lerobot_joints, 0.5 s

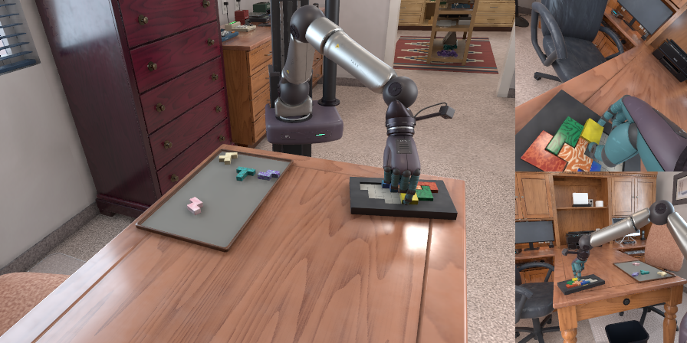R joints -6 42 27 73 -52 46 62, 682 206 39, 0 3 -100, 98 -17 -1, 19, tips 16 22 124, 15 67 126, 6 45 63, -10 43 56, -22 42 51. Torso joints 461. Camera 1424 -113 550, -87 -2 -50, 1 100 -6
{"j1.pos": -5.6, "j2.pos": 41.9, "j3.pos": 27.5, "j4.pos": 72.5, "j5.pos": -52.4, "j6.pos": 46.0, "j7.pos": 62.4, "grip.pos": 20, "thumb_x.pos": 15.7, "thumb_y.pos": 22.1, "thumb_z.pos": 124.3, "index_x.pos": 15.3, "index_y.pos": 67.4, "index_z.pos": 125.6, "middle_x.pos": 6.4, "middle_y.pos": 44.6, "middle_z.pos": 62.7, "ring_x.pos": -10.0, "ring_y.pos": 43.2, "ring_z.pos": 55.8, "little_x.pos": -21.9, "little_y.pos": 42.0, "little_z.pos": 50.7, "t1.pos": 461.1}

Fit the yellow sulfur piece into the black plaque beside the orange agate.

{"j1.pos": -5.7, "j2.pos": 42.0, "j3.pos": 27.4, "j4.pos": 72.5, "j5.pos": -52.5, "j6.pos": 45.9, "j7.pos": 62.6, "grip.pos": 28, "thumb_x.pos": 16.0, "thumb_y.pos": 16.5, "thumb_z.pos": 124.5, "index_x.pos": 15.7, "index_y.pos": 72.1, "index_z.pos": 125.9, "middle_x.pos": 6.5, "middle_y.pos": 44.6, "middle_z.pos": 62.7, "ring_x.pos": -10.3, "ring_y.pos": 42.6, "ring_z.pos": 56.0, "little_x.pos": -21.4, "little_y.pos": 41.6, "little_z.pos": 51.0, "t1.pos": 461.2}
